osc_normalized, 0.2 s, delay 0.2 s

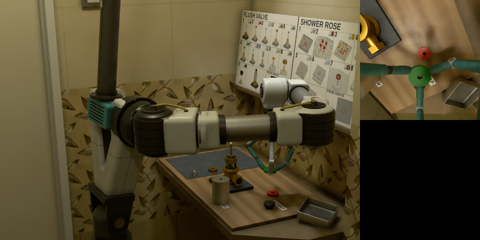R 529 -93 84, 0 0 -100, 36 -93 0, 35, tips 0 -24 166, 21 12 167, -21 12 167. Camera -503 -1278 727, 49 83 -27, 86 -51 -2

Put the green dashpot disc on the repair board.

[0.036, -0.116, -0.163, 0.000, 0.000, 0.000, 0.77, 0.000, 0.000, 0.000, 0.000, 0.000, 0.000, 0.000, 0.000, 0.000]
